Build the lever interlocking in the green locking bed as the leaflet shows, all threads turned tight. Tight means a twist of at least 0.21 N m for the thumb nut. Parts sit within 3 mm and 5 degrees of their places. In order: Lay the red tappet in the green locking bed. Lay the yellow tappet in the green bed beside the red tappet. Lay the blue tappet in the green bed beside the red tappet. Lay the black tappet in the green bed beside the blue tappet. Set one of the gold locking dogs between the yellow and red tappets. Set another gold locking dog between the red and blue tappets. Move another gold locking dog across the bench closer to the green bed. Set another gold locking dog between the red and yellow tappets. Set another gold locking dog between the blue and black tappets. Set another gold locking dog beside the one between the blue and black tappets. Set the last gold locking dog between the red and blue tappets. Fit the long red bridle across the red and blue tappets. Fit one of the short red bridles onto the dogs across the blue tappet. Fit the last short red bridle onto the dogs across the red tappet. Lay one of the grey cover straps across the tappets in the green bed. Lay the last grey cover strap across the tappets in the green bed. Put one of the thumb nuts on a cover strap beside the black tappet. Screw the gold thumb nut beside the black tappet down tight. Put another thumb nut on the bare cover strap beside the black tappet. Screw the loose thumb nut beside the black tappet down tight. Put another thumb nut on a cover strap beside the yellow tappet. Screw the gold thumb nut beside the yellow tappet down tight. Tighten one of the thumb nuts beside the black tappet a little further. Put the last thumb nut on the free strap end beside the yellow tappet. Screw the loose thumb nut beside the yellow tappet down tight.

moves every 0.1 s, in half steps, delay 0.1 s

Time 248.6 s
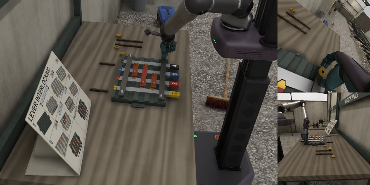C538 R544725625501600500504500600037t515521624i524573625m506573625r490540566l479539560e555604544

R499496502501370503500
R495498496499364502500
R497498492497362501500e436520631
R500500491497362503500
R506500492496362500500
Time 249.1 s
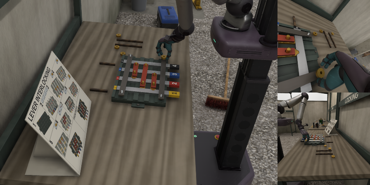C538 R543724626501600502421499561037t515521624i524573625m506573625r490540566l479539560e541599574

R507500494496362500500e455564585
R507500499496362498500e463564567
R508500501498362499500
R507500503498362499500
R507500503498362499500e482558516
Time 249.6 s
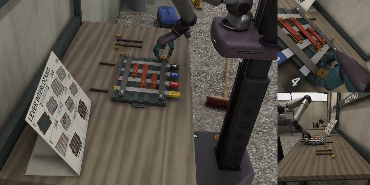C538 R543724624499600501405500468037t515521624i524573625m506573625r490540566l479539560e533611587

R506500505501362498500e487558494
R505500504501362498500e491556481
R505500504501362498500
R503500503501362498500
R503500503501362498500e503544444
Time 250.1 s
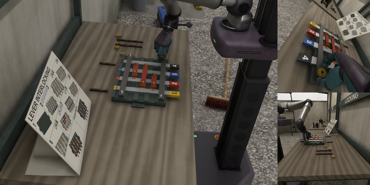C538 R543725624499600501465500406037t515521624i524573625m506573625r490540566l479539560e532620585

R501498503501362498500
R502498501501362498500
R502498501501362498500e523532410
R502500501500362500500
R500500500500362500500
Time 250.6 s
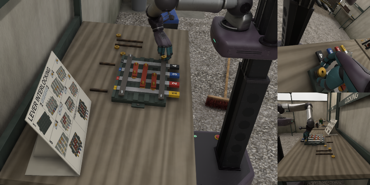C538 R543724625499600500560501420037t515521624i524573625m506573625r490540566l479539560e534627571

R500500500500362500500e553522388
R500500500501362498500
R502498501503364499500
R502496501503364499500
R502498501502362501500e587496394
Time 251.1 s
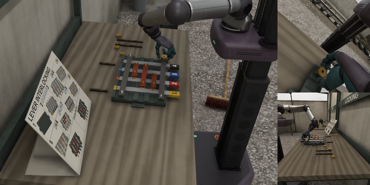C538 R543725625499600500599501516037t515521624i524573625m506573625r490540566l479539560e548631544

R502498501503386499500
R502498501503428499500
hold
R503500503500490500500
hold
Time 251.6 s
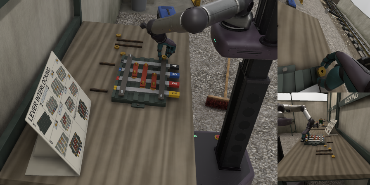C538 R543724625500600500572500570037t515521624i524573625m506573625r490540566l479539560e557630533

hold
hold
Rt500505500i500496500m501496500
hold
Rt500504500i500496500m500496500
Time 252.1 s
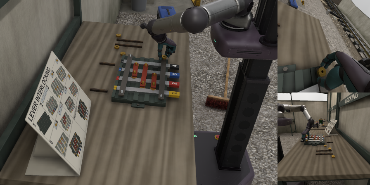C538 R543724625500600500571500570032t515523624i524571625m506571625r490540566l479539560e557630533

Rt500504500i500496500m500496500
Rt500504500i500496500m500496500
Rt500499500i500496500m500496500
Ri500498500m500496500
Rt500505499m500499500
Rt501514497i499495498m500496498r500501498l500500498
Rt502522494i499491497m499492496r500500497
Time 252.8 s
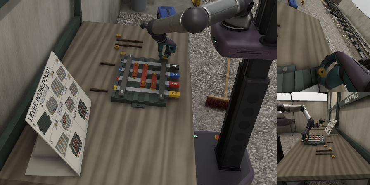C538 R543724625500600500572500570023t515527624i524565625m506565625r490540565l479539559e557630533

R502500501500508500500t502523493i498489497m499490496r500500497l501500497
R501500503499544502500r500500497
R501500503499586502500i498488496r500500497l501501498
R501500503499620502500t503521493r500500497l500500498
R503500503498634499500r500500497l500500498e418508604
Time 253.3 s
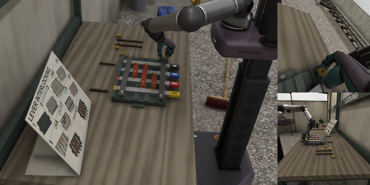C538 R543725625499600501592501538020t514529624i523565625m506564624r490540561l479540555e550631540

R503500503498638499500
R504500502497638501500i499489497r500501497l500501498
R502498501497638501500
R504500502497638501500
R504500502497638501500t504522493r499501499l500501498e459482606
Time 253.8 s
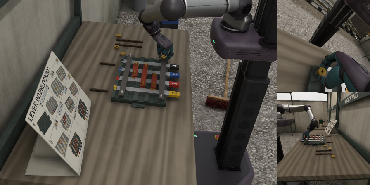C538 R543725625499600501583501444020t514528624i524564625m506564624r490541557l479541553e536629563

R504500502497640501500
R504500502497640501500
R504500502497640501500r500502499e484470580
R504500502497638501500
R502500501499638502500
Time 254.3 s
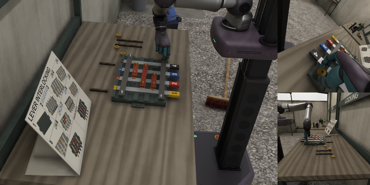C538 R543725625500600500499500400020t514528624i524564625m506564624r490543556l478542551e531624581

R502500501499640502500e501456542
R502500501499640502500
R502500501499640502500
R502500501499638502500e512448503
R502500501500638500500
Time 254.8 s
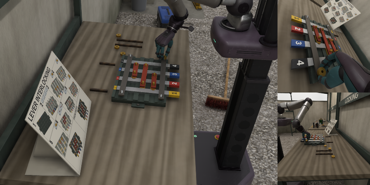C538 R543725625499600500416499446020t515528624i524564625m506563624r490543556l478542551e533614588

R503500499500638500500e522444466
R503500499500638500500
R502500501500638500500t504523492m500493497e536440431
R502500501500638500500
R502500501500640500500
